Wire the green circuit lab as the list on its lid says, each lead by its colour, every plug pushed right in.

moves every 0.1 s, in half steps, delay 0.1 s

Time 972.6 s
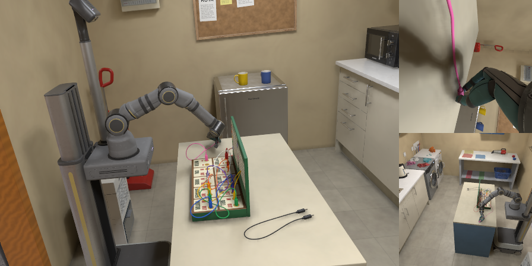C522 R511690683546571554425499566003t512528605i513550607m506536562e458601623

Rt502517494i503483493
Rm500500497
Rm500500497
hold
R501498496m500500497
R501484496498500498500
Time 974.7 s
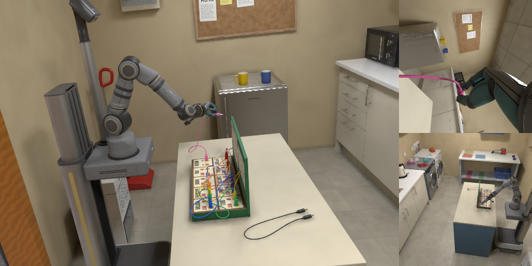C522 R513640650570566527524442577002t512529604i515548606m506537553e423566609

R507498377549580523500
R507500377551582521500
R507500375552582517500
R507500375553582513500
R508500373553580509500
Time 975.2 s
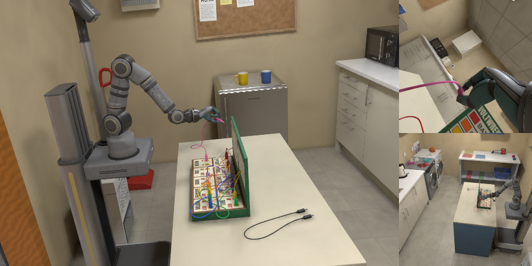C522 R514640626570570512565430530002t512529604i515548606m506537553e417563610

R508500371554580505500
R508502370557580502500
R506502369557580500500t504516494m500501499
R506502369558580496500
R508504370558578494500
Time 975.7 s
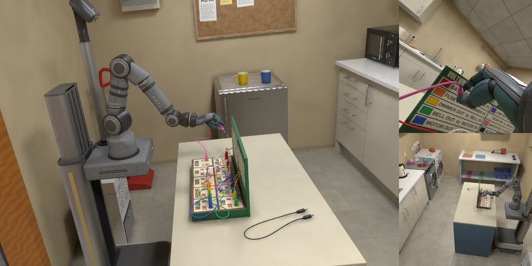C522 R515640601571570501567433468002t512529604i515548606m506538553e416563609

R508514371558578492500
R510530374560576492500
R509548378560574492500
R508568384562574492500
R507588390564572493500
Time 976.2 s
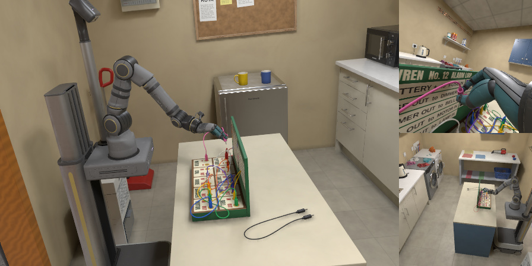C522 R516642578572569492538451421002t513529604i515548606m506538552e421565606

R505604399564570493500e572548449
R504610417558562496500e570552447
R503608438549550498500e561554452
R502584462535534500500
R501554480520518501500
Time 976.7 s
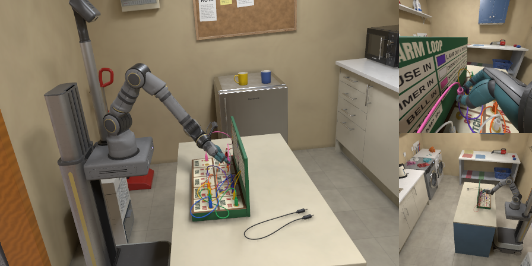C522 R517662557570570488491492401002t513529604i515548606m506538552e435574597

R501526492t504511497i501489496
R498512498t503507498i500493497
hold
R500502500i500493498m500499501
hold
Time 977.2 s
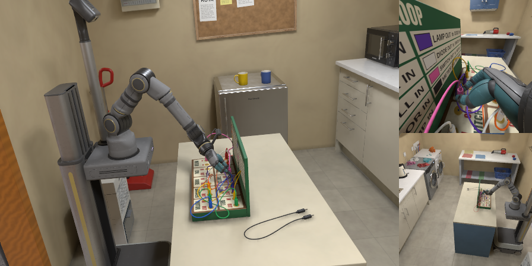C522 R517669555569571488483500401003t515528604i514549605m506538552e438578595

Rt498507498i501491497
hold
hold
hold
hold
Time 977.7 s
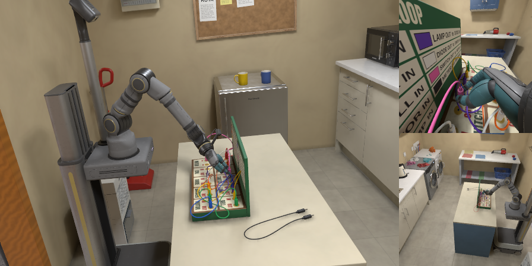C522 R517669555569571488483500401003t513528604i513549605m506537553e438578595

R500500502
R496506522491500503500
R493516539485500506500
R493526539485500506500
R496532526489500504500
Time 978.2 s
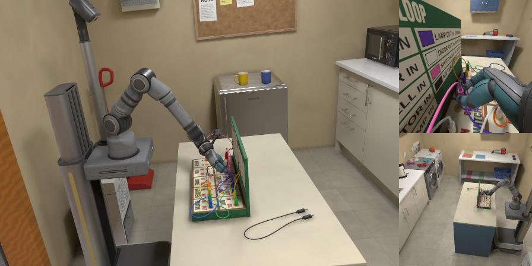C522 R517670557568572486483497401003t512528604i513548605m506537553e439578596

R498528510
R500520502
hold
R500506500
R499502494
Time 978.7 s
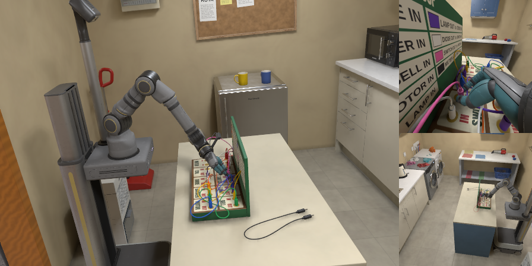C522 R516675560567572483484492402003t512528604i513548605m506537553e442581596

R496500487
R493500481
R492500478
R492500478
R492500476
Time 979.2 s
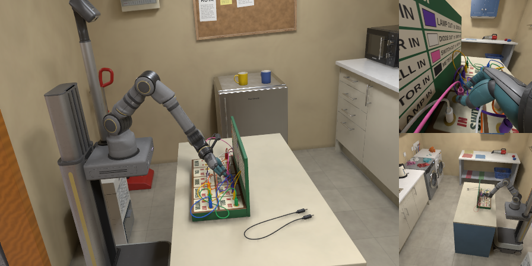C522 R515675558567572483484492402003t513528604i513548605m506537553e442581596

R492500476
R492500476
R493500481
R495500483
R494500485
